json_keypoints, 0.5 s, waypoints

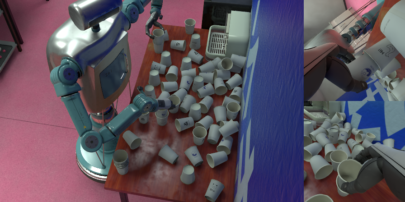R 390 33 133, -28 32 -91, 77 63 -2, 57, tips 16 10 124, 21 83 125, 4 82 125. L 89 495 129, 86 -47 -21, 50 86 11, 57, tips 16 -11 124, 21 -83 125, 4 -83 126. Base. Camera 977 -943 1614, -34 52 -78, 85 52 -3
{"right": {"points": [423.5, -5.3, 242.2, 360.3, 8.1, 133.9, 419.9, 56.9, 132.7], "thumb": [15.6, 10.4, 124.3], "index": [21.2, 82.6, 125.3], "middle": [4.3, 82.2, 125.0]}, "left": {"points": [-13.6, 551.3, 154.4, 108.5, 528.1, 133.6, 70.2, 461.8, 125.3], "thumb": [15.6, -11.0, 124.5], "index": [21.0, -83.3, 125.5], "middle": [4.4, -82.9, 125.8]}, "base": [0.0, 0.0, 0.000]}

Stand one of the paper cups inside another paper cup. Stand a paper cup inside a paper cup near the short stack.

{"right": {"points": [424.0, -5.9, 211.9, 367.0, 12.5, 103.4, 414.8, 51.7, 102.5], "thumb": [16.1, 13.2, 124.3], "index": [21.2, 80.0, 125.3], "middle": [4.3, 82.6, 125.0]}, "left": {"points": [-13.7, 551.4, 127.4, 107.5, 526.8, 106.2, 71.0, 463.4, 98.3], "thumb": [15.6, -13.4, 124.4], "index": [21.0, -82.2, 125.5], "middle": [4.4, -81.7, 125.7]}, "base": [-0.1, -0.1, 0.000]}
